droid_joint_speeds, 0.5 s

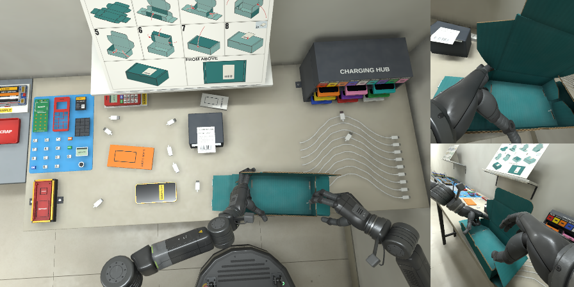R joints 18 55 -5 123 87 -56 6, 423 -190 979, 8 55 -83, 80 45 38, 58, tips 15 10 124, 24 83 125, 6 83 125, -10 40 66, -22 39 60. L joints 64 35 -83 110 25 -46 119, 487 -34 866, 4 -77 -64, -98 -14 12, 96, tips 18 38 105, 20 -130 107, 5 -131 108, -9 -33 67, -19 -33 64. Torso joints 267. Base. Camera 421 124 1984, 22 -1 -98, -6 -100 0

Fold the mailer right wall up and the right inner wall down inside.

[0.17, -0.52, 0.32, -1.17, 1.10, -1.04, -2.11, 0.39, 0.000, 0.000, 0.000, 0.000, 0.000, 0.000, 0.000, 0.000, 0.000, 0.000, 0.000, 0.000, 0.000, 0.000, 0.000, 0.00, 0.00, 0.00, 0.00, 0.00, 0.00, 0.00, 0.00, 0.000, 0.000, 0.000, 0.000, 0.000, 0.000, 0.000, 0.000, 0.000, 0.000, 0.000, 0.000, 0.000, 0.000, 0.000, -0.001, 0.000, 0.000, 0.000]
